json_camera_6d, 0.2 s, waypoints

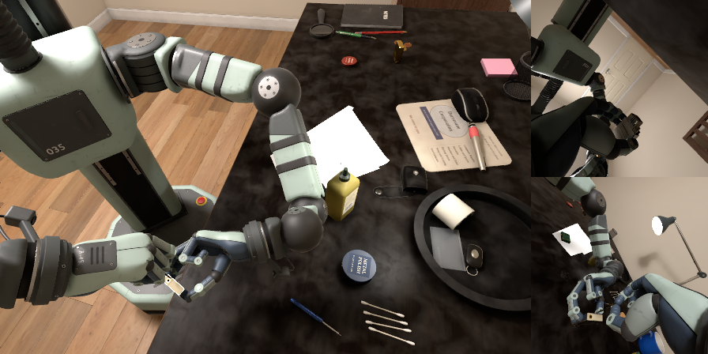R -140 123 415, 28 53 80, 91 -42 -4, 0, tips 15 31 90, 16 44 92, 5 38 52, -9 36 47. L -127 163 474, -61 67 -42, 78 46 -41, 31, tips 13 -18 105, 20 -61 105, 6 -61 106, -9 -36 47. Camera 603, -9 -60 -80
{"right": {"position": [-0.140, 0.123, 0.415], "rotation": [-0.312, -0.739, 0.597, 0.907, -0.419, -0.045], "gripper": 0.000, "thumb": [0.015, 0.031, 0.090], "index": [0.016, 0.044, 0.092], "middle": [0.005, 0.038, 0.052], "ring": [-0.009, 0.036, 0.047]}, "left": {"position": [-0.127, 0.163, 0.474], "rotation": [0.082, 0.585, 0.807, 0.785, 0.461, -0.414], "gripper": 0.031, "thumb": [0.013, -0.018, 0.105], "index": [0.020, -0.061, 0.105], "middle": [0.006, -0.061, 0.106], "ring": [-0.009, -0.036, 0.047]}}

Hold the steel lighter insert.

{"right": {"position": [-0.140, 0.123, 0.415], "rotation": [-0.296, -0.743, 0.600, 0.913, -0.405, -0.051], "gripper": 0.000, "thumb": [0.015, 0.036, 0.088], "index": [0.017, 0.039, 0.088], "middle": [0.005, 0.037, 0.053], "ring": [-0.009, 0.035, 0.048]}, "left": {"position": [-0.126, 0.164, 0.472], "rotation": [0.083, 0.604, 0.793, 0.773, 0.463, -0.434], "gripper": 0.016, "thumb": [0.015, -0.043, 0.097], "index": [0.019, -0.049, 0.102], "middle": [0.005, -0.049, 0.102], "ring": [-0.009, -0.035, 0.048]}}
